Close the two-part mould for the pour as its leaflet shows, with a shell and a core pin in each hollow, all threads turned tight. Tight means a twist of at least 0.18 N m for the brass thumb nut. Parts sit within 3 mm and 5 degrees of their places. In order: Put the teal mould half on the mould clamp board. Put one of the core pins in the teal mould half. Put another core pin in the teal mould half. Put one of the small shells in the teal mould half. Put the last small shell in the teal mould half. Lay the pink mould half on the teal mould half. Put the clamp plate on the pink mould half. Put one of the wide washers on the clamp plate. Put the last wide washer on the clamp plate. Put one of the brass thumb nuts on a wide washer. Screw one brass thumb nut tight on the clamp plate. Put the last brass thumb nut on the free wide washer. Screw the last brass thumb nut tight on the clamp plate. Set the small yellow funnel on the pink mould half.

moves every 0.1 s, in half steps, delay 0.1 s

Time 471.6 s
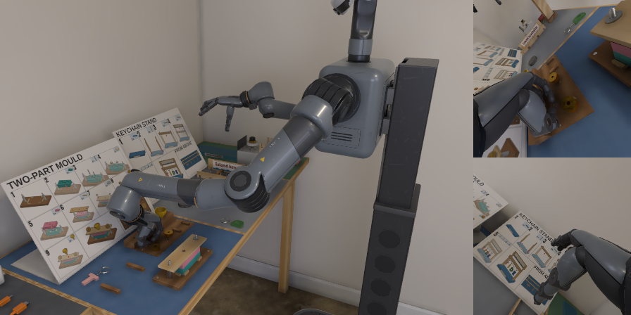C522 R476603616452587512415450520096t517487622i529606623m506607625r482607621e600603636 L430671505489599507462503408004t517469607i525442608m506456573r487460564e503601455

Lm500500497r500500497
Lm500500497r500500497
Lm500500497r500500497
L499496498
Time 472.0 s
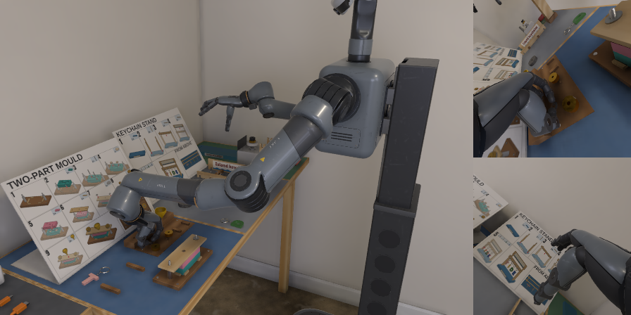C522 R477603616452587512415450520096t517487622i529606623m506607625r482607621e600603636 L430671505489599507462503408003t517469607i525442609m506456569r487460561e503600455

L499490498m500500497r500499498
L500484500
L501480502
L502472495500498500500m500499498r500499499
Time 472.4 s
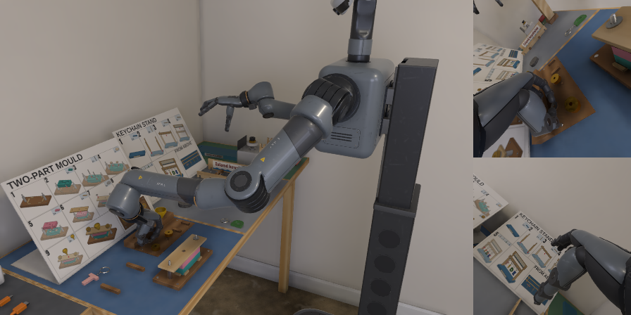C522 R476603616452587512415450520096t517487622i529606623m506607625r482607621e600603636 L430668505489599507462503408003t517469607i525442609m506456566r487459559e504600454

L506462487500494500500
L519462462500476500500
L537468427500452500500
L550472404503440501500
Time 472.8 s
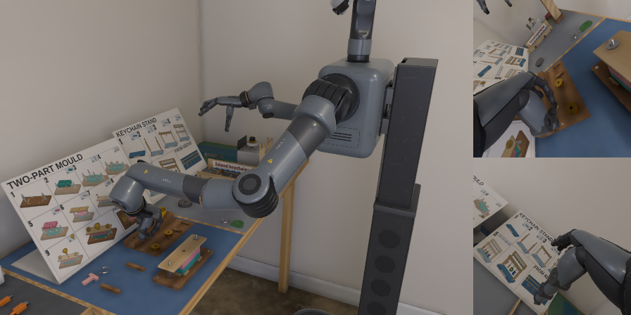C522 R476604617452587512415451520096t517487622i529606623m506607625r482607621e600603636 L434660496488599504480502402004t517469607i525442609m506455565r487458558e514599441

L552472399503436501500
L552474399502436499500
L551476402500436500500
L545478408500440500500
